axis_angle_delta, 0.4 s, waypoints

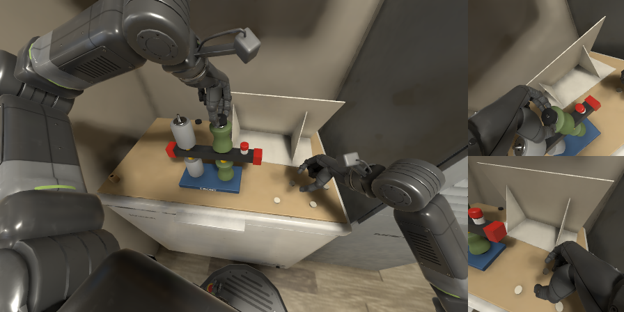R 421 -40 958, -13 49 -87, 97 26 0, 32, tips 16 15 124, 15 79 125, 6 43 74, -10 40 66, -22 39 59. L 388 204 1139, 0 0 -100, -99 -11 0, 31, tips 15 -24 125, 24 -71 126, 6 -70 126, -10 -40 66, -21 -40 60. Base. Head 23 44. Camera 97 33 1357, 61 29 -73, 40 -92 -2

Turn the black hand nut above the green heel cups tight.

right position: 0.0 0.0 0.0; rotation: 0.90 -0.32 -0.30 0.2; gripper: 3.1; thumb: 0.1 0.0 0.0; index: 0.0 0.0 0.0; middle: 0.0 0.0 0.0; ring: 0.0 0.0 0.0; little: 0.0 0.0 0.0
left position: -0.1 0.0 0.0; rotation: 0.00 0.00 -1.00 23.1; gripper: 1.3; thumb: 0.2 -2.3 -0.7; index: -0.1 1.4 -0.4; middle: -0.1 1.4 -0.5; ring: 0.0 0.0 -0.3; little: 0.0 0.0 -0.1
base: 0.0 0.0 0.0
